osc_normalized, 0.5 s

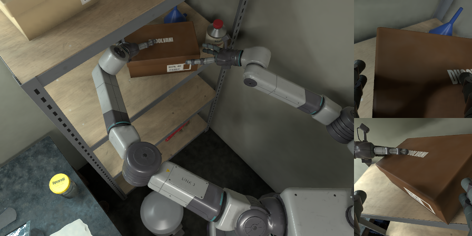R 666 390 1168, 36 86 -36, 79 -49 -37, 126, tips 0 -75 145, 12 74 146, -12 74 147. L 741 641 1136, 80 -20 -56, -6 -97 25, 126, tips 0 75 146, 12 -73 146, -12 -74 147. Camera -31 484 2018, 44 -2 -90, 1 -100 2

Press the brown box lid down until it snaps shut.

[-0.003, 0.000, 0.001, 0.000, 0.000, 0.000, -1.00, 0.000, 0.000, 0.000, 0.000, 0.000, 0.000, 0.000, 0.000, 0.000, 0.001, -0.001, -0.092, 0.000, 0.000, 0.000, -1.00, 0.000, -0.007, -0.003, 0.000, 0.000, 0.000, 0.000, 0.000, 0.000]
